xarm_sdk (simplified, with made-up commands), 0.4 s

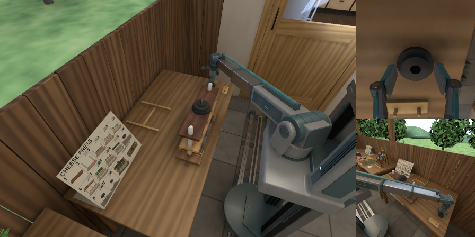R 556 -705 33, 0 0 -100, 0 -100 0, 62. Base. Camera 331 652 1030, 25 -64 -73, -93 -36 -1
arm.set_servo_cartesian([556.0, -705.2, 32.7, 180.0, 0.1, -0.1])
arm.set_gripper_position(546)
base.move(0.0, 0.0, 0.0)

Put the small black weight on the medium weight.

arm.set_servo_cartesian([555.9, -705.3, 27.0, 179.9, 0.0, -0.1])
arm.set_gripper_position(192)
